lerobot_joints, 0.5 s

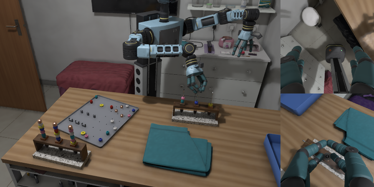R joints 99 53 -95 107 -124 78 -15, 602 -251 1047, 63 -19 -75, -29 -96 0, 0, tips 19 -7 130, 19 6 130, -19 15 131, -19 -15 131. L joints 114 28 -96 63 -73 103 -54, 562 185 1139, 0 0 -100, 0 -100 0, 112, tips 19 66 131, 19 -66 131, -19 -66 131, -19 66 131. Torso joints 695. Base. Camera 1225 -1138 1657, -67 53 -52, 62 78 0
{"right_j1.pos": 98.6, "right_j2.pos": 52.7, "right_j3.pos": -94.8, "right_j4.pos": 106.5, "right_j5.pos": -123.9, "right_j6.pos": 77.5, "right_j7.pos": -15.3, "right_grip.pos": 0, "right_thumb_x.pos": 18.6, "right_thumb_y.pos": -7.3, "right_thumb_z.pos": 130.3, "right_index_x.pos": 18.6, "right_index_y.pos": 5.8, "right_index_z.pos": 130.3, "right_middle_x.pos": -18.6, "right_middle_y.pos": 14.8, "right_middle_z.pos": 131.5, "right_ring_x.pos": -18.6, "right_ring_y.pos": -15.1, "right_ring_z.pos": 131.2, "left_j1.pos": 113.6, "left_j2.pos": 27.5, "left_j3.pos": -96.4, "left_j4.pos": 63.1, "left_j5.pos": -73.4, "left_j6.pos": 103.5, "left_j7.pos": -53.5, "left_grip.pos": 100, "left_thumb_x.pos": 18.6, "left_thumb_y.pos": 66.1, "left_thumb_z.pos": 131.0, "left_index_x.pos": 18.6, "left_index_y.pos": -66.1, "left_index_z.pos": 131.0, "left_middle_x.pos": -18.6, "left_middle_y.pos": -66.1, "left_middle_z.pos": 131.0, "left_ring_x.pos": -18.6, "left_ring_y.pos": 66.1, "left_ring_z.pos": 131.0, "t1.pos": 694.7, "forward.pos": 0.0, "left.pos": 0.0, "turn_left.pos": 0.0}

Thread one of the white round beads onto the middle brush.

{"right_j1.pos": 94.9, "right_j2.pos": 52.7, "right_j3.pos": -99.1, "right_j4.pos": 106.9, "right_j5.pos": -129.3, "right_j6.pos": 72.8, "right_j7.pos": -10.8, "right_grip.pos": 0, "right_thumb_x.pos": 18.6, "right_thumb_y.pos": -5.0, "right_thumb_z.pos": 129.6, "right_index_x.pos": 18.6, "right_index_y.pos": 2.4, "right_index_z.pos": 128.7, "right_middle_x.pos": -18.6, "right_middle_y.pos": 8.5, "right_middle_z.pos": 129.4, "right_ring_x.pos": -18.6, "right_ring_y.pos": -9.0, "right_ring_z.pos": 129.2, "left_j1.pos": 113.7, "left_j2.pos": 27.5, "left_j3.pos": -96.4, "left_j4.pos": 63.1, "left_j5.pos": -73.3, "left_j6.pos": 103.6, "left_j7.pos": -53.5, "left_grip.pos": 100, "left_thumb_x.pos": 18.6, "left_thumb_y.pos": 66.1, "left_thumb_z.pos": 131.0, "left_index_x.pos": 18.6, "left_index_y.pos": -66.1, "left_index_z.pos": 131.0, "left_middle_x.pos": -18.6, "left_middle_y.pos": -66.1, "left_middle_z.pos": 131.0, "left_ring_x.pos": -18.6, "left_ring_y.pos": 66.1, "left_ring_z.pos": 131.0, "t1.pos": 694.2, "forward.pos": 0.1, "left.pos": 0.0, "turn_left.pos": 0.0}
